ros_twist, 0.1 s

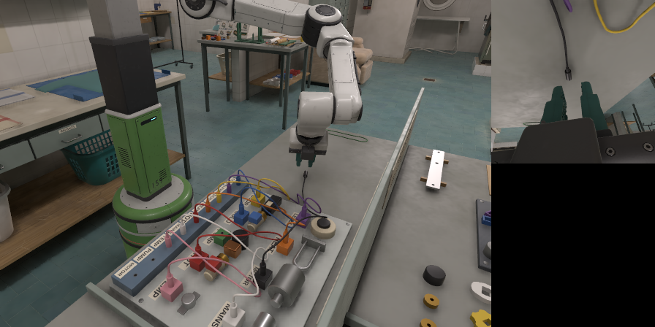R 743 -99 98, -20 45 -87, -92 -39 1, 22. Base. Camera 1001 -837 535, -45 73 -50, 85 52 -1

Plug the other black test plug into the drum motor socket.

twist: {linear: {x: -0.010, y: 0.069, z: -0.101}, angular: {x: 0.23, y: 0.07, z: -0.13}}
gripper: {position: 0.022}
cmd_vel: {linear: {x: 0.000, y: 0.000}, angular: {z: 0.00}}
